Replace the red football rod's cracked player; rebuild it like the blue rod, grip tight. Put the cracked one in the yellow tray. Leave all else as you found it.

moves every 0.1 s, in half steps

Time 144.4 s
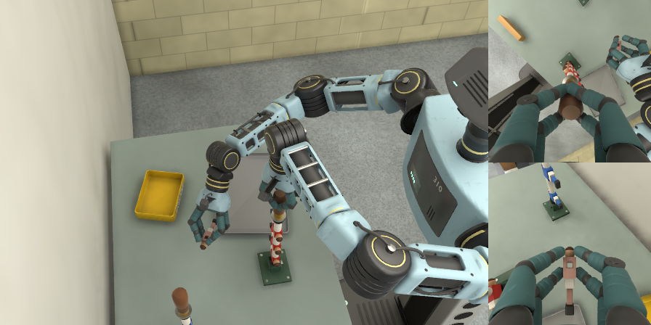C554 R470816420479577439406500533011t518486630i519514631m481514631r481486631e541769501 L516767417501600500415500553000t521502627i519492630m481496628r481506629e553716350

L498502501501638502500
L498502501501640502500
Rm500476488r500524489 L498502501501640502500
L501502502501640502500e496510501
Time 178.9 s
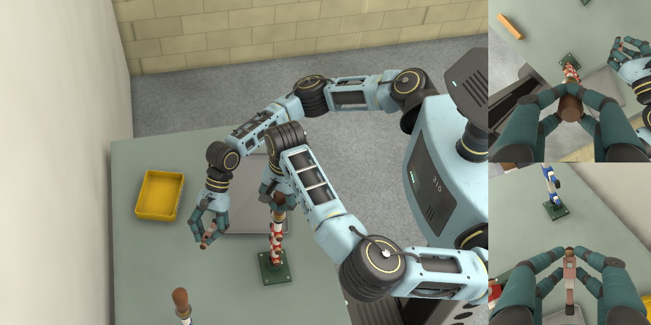C554 R469816420479577439406500533011t518486630i519514631m481514631r481486631e541769501 L516769417501600500420500560000t521503627i519491630m481495629r481505629e552719350

L499494498501640502500
L500494500501640502500
L498494501501640502500
L500494500501640502500
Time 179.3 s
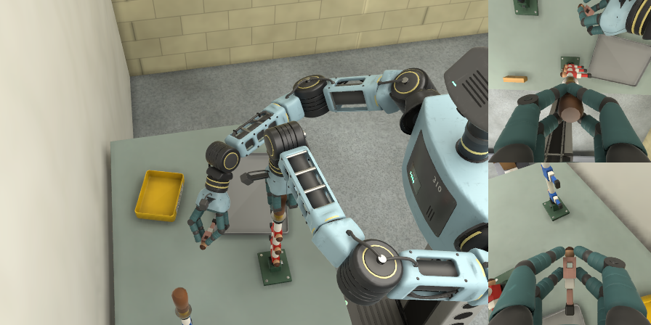C554 R469816420479577439406500533011t518486630i519514631m481514631r481486631e541769501 L516769417501600500489500599000t521503627i519491630m481495629r481506629e551722350

L501494502501638502500
L501494502501638502500
L501494502502640499500
L501494502502640499500
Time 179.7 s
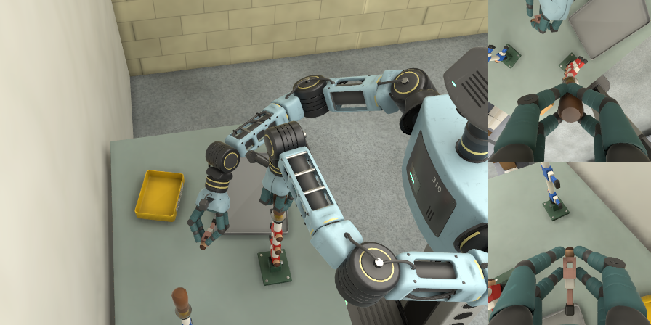C554 R469816420479577439406500533011t518486630i519514631m481514631r481486631e541769501 L515769417500600499565500576000t521503627i519491630m481495629r481506629e550724350

L503494503502640499500
L503494503502640501500
L503494503502640501500
L505494503501640502500
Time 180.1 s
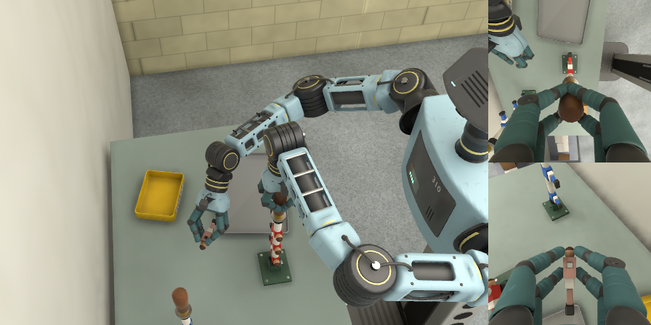C554 R469816420479577439406500533011t518486630i519514631m481514631r481486631e541769501 L515769417500600500600500505000t521503627i519491630m481495629r481506629e550726350

L504494501500640500500
L504494501500640500500
L504494501499632498500
L506494500502594499500
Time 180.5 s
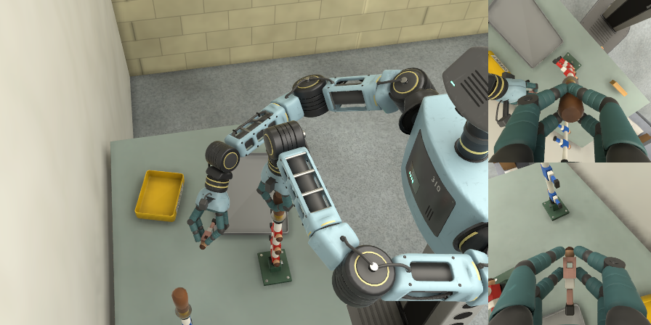C554 R469816421479577439406500533011t518486630i519514631m481514631r481486631e541769502 L515769417500600500573500431000t521503627i519491630m481495629r481506629e550727350

L506494498502552499500
L506494498
L503498497500488500500t497481486i500541465r500460466
hold
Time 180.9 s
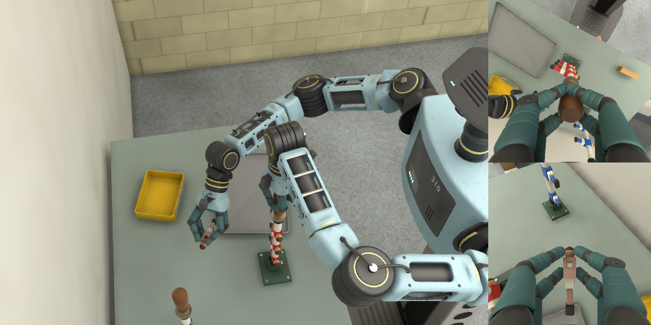C554 R469816420479577439406500533011t518486630i519514631m481514631r481486631e541769502 L515769418499600500558500418000t522501626i519491630m481497628r481507630e550728350

hold
hold
hold
L505496496t498483489i500538470m500531474r500463471
L505494496500496500500t498495497i500522487m500515490r500479488
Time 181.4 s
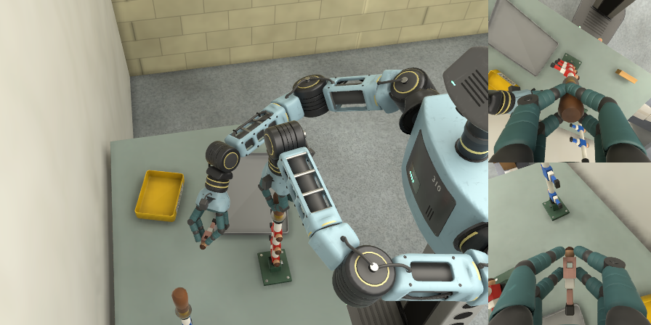C554 R469816420479577439406500533011t518486630i519514631m481514631r481486631e541769501 L515769417499600500562500421000t522501626i519491630m481497628r481507629e550728350

L505494496500490500500t497512503i500499498m500493500r500503499
L505494496500482500500t497518505i500490501m500485503r500512502
L505496496500466500500t496519505i500489501m500483503r500513502
L506496494500446500500t496519505i500489502m500484503r500514502
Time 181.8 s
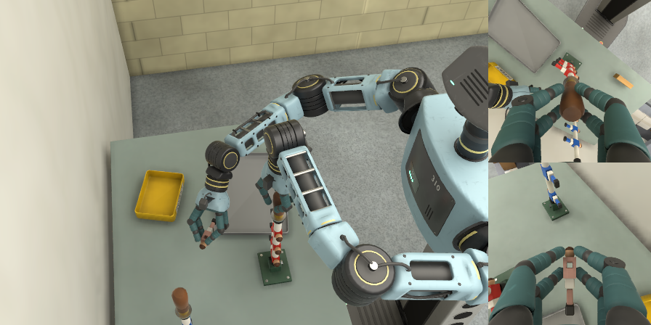C554 R469816421479577439406500533011t518486630i519514631m481514631r481486631e541769501 L515769417499600499572500430019t519518631i519483631m481483631r481517631e550727350

L506498494502414499500t498513502i500495501m500494501r500510501
L503498497502388499500t500501500i500499500m500499500r500502500
L500500500502372499500t501496499m500502500r500498500
L502500501500366500500
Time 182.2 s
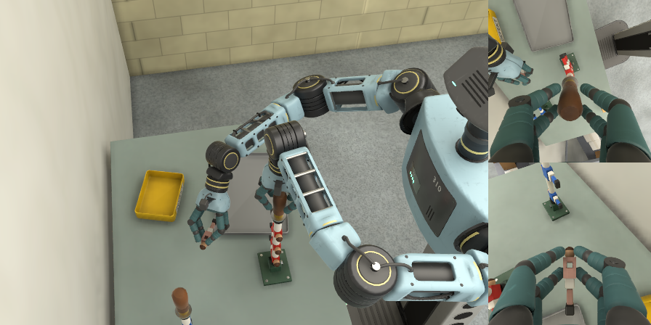C554 R469816420479577439406500533011t518486630i519514631m481514631r481486631e541769501 L515769417500600500599500487025t519521631i519480631m481480631r481521631e550726350

L504500499500364500500i500501500
L504498499501370502500t500498500
L503498497501408502500
L503498497501450502500
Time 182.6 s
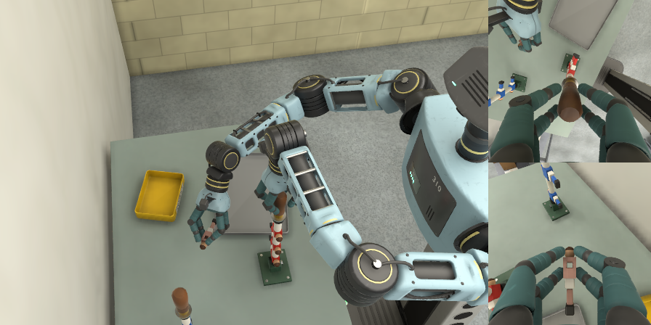C554 R469816420479577439406500533011t518486630i519514631m481514631r481486631e541769501 L515769417500600499586501551022t519519631i519481631m481480631r481520631e550725350

hold
hold
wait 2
Lt500495500i500505500m500506500r500494500
L502498499500502500500
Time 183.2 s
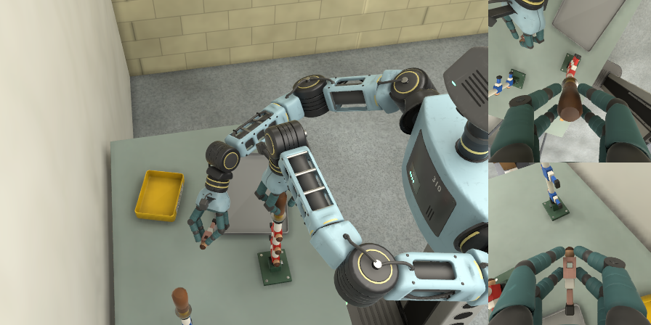C554 R469816420479577439406500533011t518486630i519514631m481514631r481486631e541769501 L515768417499600499584501555020t519518631i519482631m481481632r481519631e550725350

L502498499500504500500t500494500i500506500m500506500r500494500
L502500499500506500500t500494500i500506500m500506500r500494500
L503500497500508500500t500494500i500505500m500506500r500499500
L503500497500516500500t500500499i500506499m500501499
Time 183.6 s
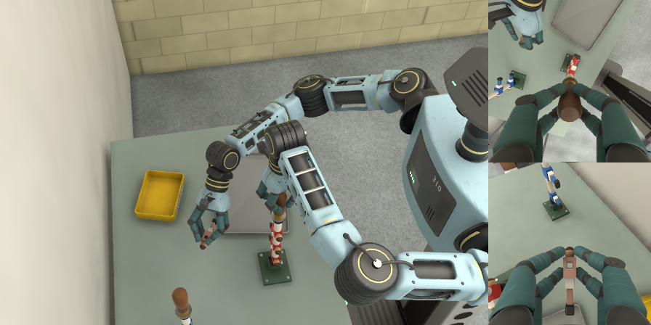C554 R469816420479577439406500533011t518486630i519514631m481514631r481486631e541769501 L515768417499600499585501552008t519512632i519488632m481487632r481514632e550725350

L503500497500536500500t500488494i500517492m500519491r500480491
L503500497500560500500t500479488i500530481m500532480r500466480
L503498497500582500500t499477487i500531479m500533478r500465477
L504496499500596500500t499480489m500530480r500468479
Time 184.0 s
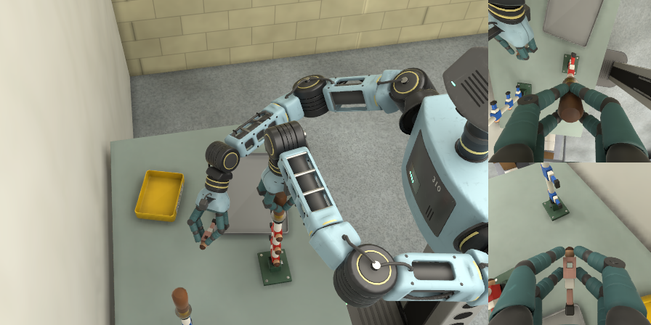C554 R469816420479577439406500533011t518486630i519514631m481514631r481486631e541769501 L515769417499600500597501525000t521505628i519492630m481494629r481509630e550726350

L504496499500604500500t498482490i500532478m500529479r500468478
L504494501500606500500t497482489i500536473m500531476r500464473
L506494500500596500500t496481487i500540468m500532472r500461469
L506492500500584500500t496483487i500542465m500531471r500459466
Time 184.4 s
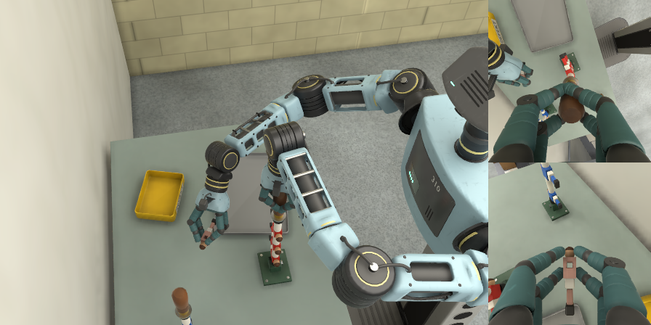C554 R469816420479577439406500533011t518486630i519514631m481514631r481486631e541769502 L515769417499600499595500468000t522497625i519490631m481502627r481510631e550727350

L506492498500570500500t496483487i500543464m500530472r500456464
L506492498500556500500
L508492498502536499500m500527474
L508490498502520499500i500544464r500454462
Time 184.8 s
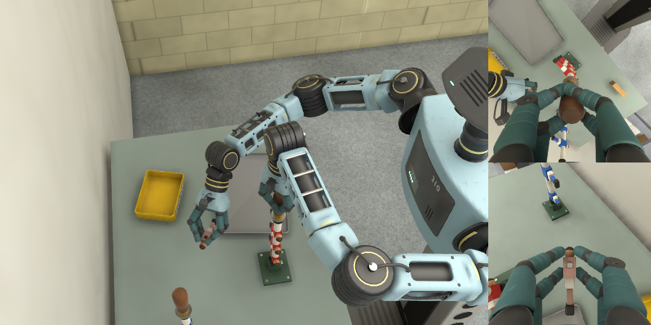C554 R469816421479577439406500533011t518486630i519514631m481514631r481486631e541769502 L515770417499600499579500439000t522496625i519490631m481506625r481512632e550728350

hold
hold
Li500544463
hold
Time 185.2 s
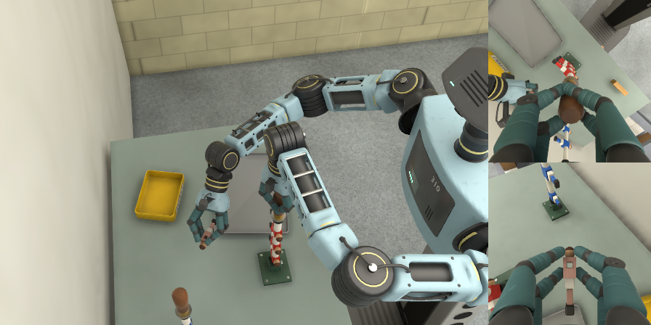C554 R469816420479577439406500533011t518486630i519514631m481514631r481486631e541769502 L515770417499600499578500438000t523496625i519490631m481506625r481512632e550728350

hold
L506498498500500500500
hold
hold
hold
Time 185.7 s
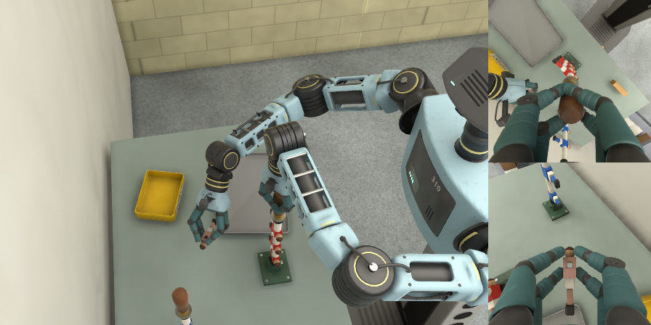C554 R469816420479577439406500533011t518486630i519514631m481514631r481486631e541769502 L515770417499600499579500439000t523496625i519490631m481505625r481512632e550728350

L503498497500500500500
hold
Lt496485487i500543463m500525474r500455462
Li500543464
L503498497500500500500i500542464r500456462
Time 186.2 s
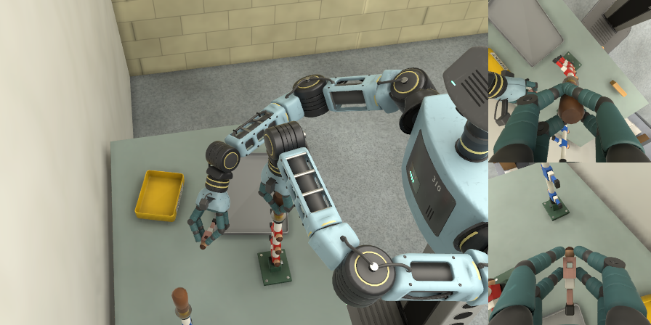C554 R469816421479577439406500533011t518486630i519514631m481514631r481486631e541769501 L515770417499600499580500440000t522496625i519490631m481505625r481512632e550728350

Lt496486487m500524474r500457462
Li500541464
L503498497t496487487i500540465m500523474r500458463
R502498499 Lt498488488i500539466m500522474r500459464
R498500513500506500500 L505494496502510499500t498495493i500529478m500512485r500469476
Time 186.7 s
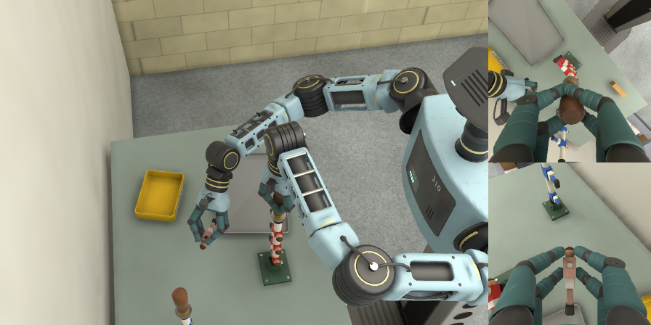C554 R469816421479577439406500533011t518486630i519514631m481514631r481486631e541769501 L515770417499600499581500441000t522497623i519490630m481505624r481512631e550728350

R490504530500514500500 L508490498502516499500t499514502i500503496m500486500r500495495
R480508558500524500500 L508488498t497533507i500479503m500464506r500519502
R473512582500534500500 L506486498t497538508i500475504m500458507r500523504
R466516600500542500500 L504476501t496533505i500477502m500458507r500520503
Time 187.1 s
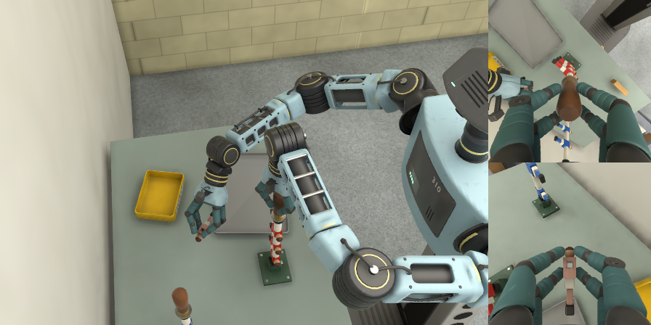C554 R466818428472577442410500544011t518486630i519514631m481514631r481486631e543769506 L515769417499600500577501437031t521524629i519476632m481482628r481523632e550727350

R461518612501546502500 L502466501t498511501i500490500m500480502r500509500
R457518614501548502500 L501444498t499499500i500499499m500497501r500502499
R457518614502548501500 L504428493t500494500i500503499m500505500r500499499e509458508
R457518612502550499500 L514428477t500495501i500504500m500507501r500498500e514450490
